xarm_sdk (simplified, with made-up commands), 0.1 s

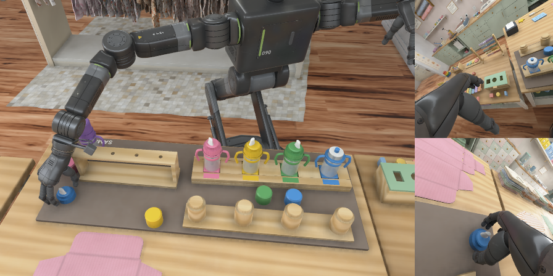R 346 -808 38, 0 0 -100, 62 -78 0, 65, tips 15 7 124, 24 86 126, 7 87 126, -10 40 66, -21 39 59. L 373 243 352, 0 0 -100, -100 0 0, 96, tips 15 12 123, 21 -106 124, 4 -106 125, -13 -107 122, -28 -104 102. Base. Camera 1028 -556 855, -67 20 -71, 30 95 -1
right.set_servo_cartesian([346.0, -808.4, 38.1, 180.0, -0.2, 38.5])
right.set_gripper_position(572)
right.move_thumb(14.6, 7.0, 124.3)
right.move_index(23.8, 86.4, 125.5)
right.move_middle(6.8, 86.8, 125.6)
right.move_ring(-10.1, 40.3, 65.9)
right.move_little(-21.1, 39.2, 59.3)
left.set_servo_cartesian([373.5, 242.7, 352.0, 179.9, 0.1, -90.0])
left.set_gripper_position(850)
left.move_thumb(15.1, 12.0, 123.1)
left.move_index(21.1, -105.7, 124.2)
left.move_middle(4.0, -106.2, 125.3)
left.move_ring(-12.5, -106.9, 121.5)
left.move_little(-28.1, -104.4, 102.2)
base.move(0.0, 0.0, 0.0)

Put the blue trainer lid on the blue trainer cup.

right.set_servo_cartesian([346.1, -808.4, 30.9, 179.9, -0.2, 38.5])
right.set_gripper_position(415)
right.move_thumb(14.6, 17.7, 124.3)
right.move_index(23.8, 76.8, 125.5)
right.move_middle(6.8, 76.6, 125.6)
right.move_ring(-10.2, 40.4, 65.4)
right.move_little(-21.5, 39.2, 58.6)
left.set_servo_cartesian([373.2, 243.0, 352.1, 179.8, 0.0, -90.0])
